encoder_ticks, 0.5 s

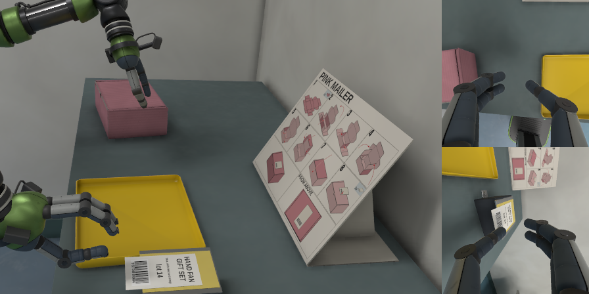R joints 6 -6 98 10 -61 -20, 606 -222 138, 93 18 -31, 31 6 95, 30, tips 0 -24 145, 12 23 146, -12 23 147. L joints 11 12 98 36 -93 86, 602 270 184, 32 14 -94, 14 -98 -10, 34, tips 0 26 146, 12 -25 147, -12 -25 147. Torso joints 738. Base. Camera 731 -827 584, 5 90 -43, 100 -2 9
2119,1976,3164,2164,1349,1824,30,0,-24,145,12,23,146,-12,23,147,2179,2182,3165,2456,989,3030,34,0,26,146,12,-25,147,-12,-25,147,738,0,0,2048

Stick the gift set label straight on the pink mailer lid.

2132,1982,3045,2212,1512,1771,24,0,-21,145,12,20,146,-12,20,147,2179,2182,3164,2456,989,3030,34,0,26,146,12,-25,147,-12,-25,147,738,0,0,2048
